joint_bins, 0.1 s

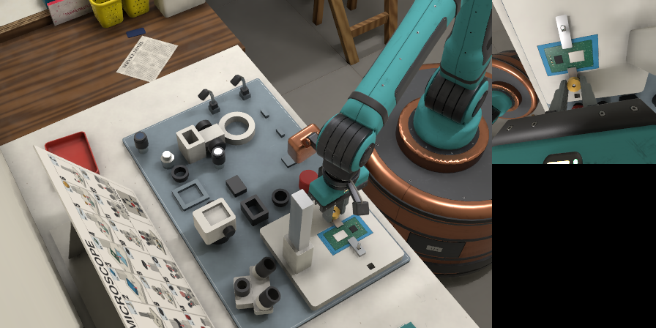R joints -20 6 106 0 67 108, 655 222 54, 0 0 -100, 100 4 0, 23. Camera 1164 743 1183, -30 -51 -80, -85 53 -2

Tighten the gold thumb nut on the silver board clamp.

128 128 128 128 128 163 0
